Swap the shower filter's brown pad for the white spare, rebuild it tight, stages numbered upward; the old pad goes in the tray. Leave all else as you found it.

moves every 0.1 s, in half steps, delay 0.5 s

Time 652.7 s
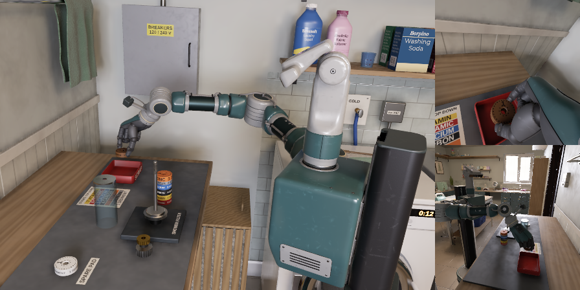C520 R429619543476595478433501574026t516519624i514574625m507545563r490543556l478542551e541578542

hold
hold
hold
hold
hold
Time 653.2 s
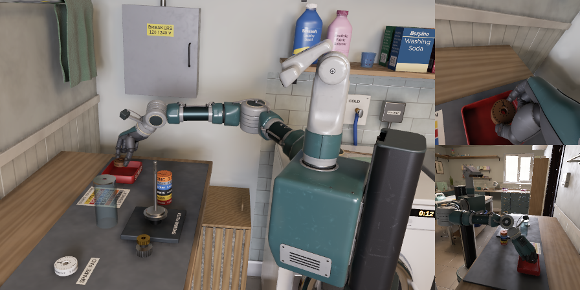C520 R426630549476594478435501576026t515519624i514574625m507545563r490543556l478542551e539583541

R501496497
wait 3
R502504490
R506512484
R507524486
R506530489503500501500
R503530492
R502522495
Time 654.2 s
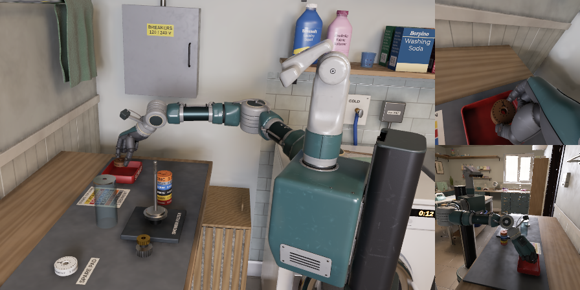C520 R426629549476594478435501576026t515519624i514574625m507545563r490543556l478542551e539583541

R501510497
hold
hold
R501500497
R501504497
